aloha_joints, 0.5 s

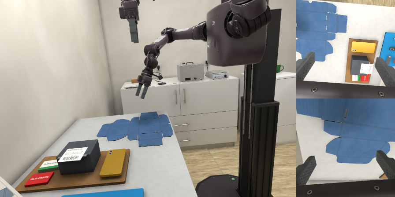R joints 97 45 -113 110 -49 -18 133, 531 -123 975, 41 20 -89, -31 95 7, 110. L joints 152 22 -139 88 -78 55 137, 503 206 1276, 0 0 -100, 0 100 0, 110. Torso joints 804. Base. Camera 462 923 1227, 2 -97 -26, -100 1 -10
[2.650, 0.382, -2.434, 1.539, -1.359, 0.964, 2.383, 1.00, 1.686, 0.789, -1.967, 1.922, -0.859, -0.320, 2.313, 1.00, 0.804, 0.000, 0.000, 0.000]

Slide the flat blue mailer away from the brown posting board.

[2.647, 0.386, -2.431, 1.544, -1.355, 0.958, 2.390, 1.00, 1.736, 0.723, -2.052, 1.919, -0.844, -0.400, 2.310, 1.00, 0.806, 0.000, 0.000, 0.000]
